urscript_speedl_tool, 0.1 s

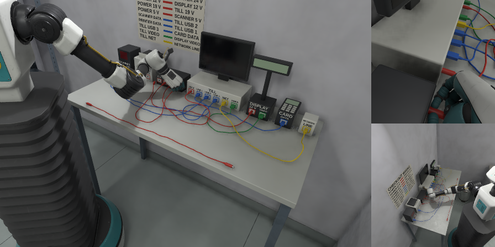R -22 673 1250, 11 89 44, 82 17 -55, 0, tips 16 36 106, 18 56 109, 7 45 63, -10 43 56, -22 42 51. Base. Camera 695, 2 59 81, 100 -3 0

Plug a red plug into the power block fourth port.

speedl(in_tool([-0.003, -0.003, -0.001, 0.00, 0.00, 0.00]), a=5)
rq_move(245)
set_thumb([0.004, -0.022, 0.001])
set_index([0.000, 0.025, 0.001])
set_middle([0.000, 0.000, 0.000])
set_ring([0.000, 0.000, 0.000])
set_little([0.000, 0.000, 0.000])
set_base([0.000, 0.000, 0.00])
